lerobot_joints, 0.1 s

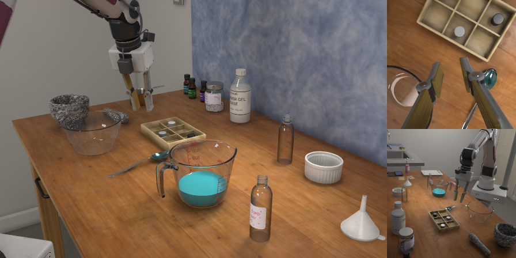R joints 11 29 89 2 46 -8, 626 -109 135, 28 -3 -96, -8 -100 0, 29. Camera -398 -525 485, 90 24 -36, 25 -97 -2
{"j1.pos": 11.0, "j2.pos": 28.7, "j3.pos": 89.0, "j4.pos": 2.3, "j5.pos": 46.1, "j6.pos": -8.0, "grip.pos": 20}

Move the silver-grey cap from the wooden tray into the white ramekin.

{"j1.pos": 12.7, "j2.pos": 35.3, "j3.pos": 85.7, "j4.pos": 4.6, "j5.pos": 37.0, "j6.pos": -10.4, "grip.pos": 20}
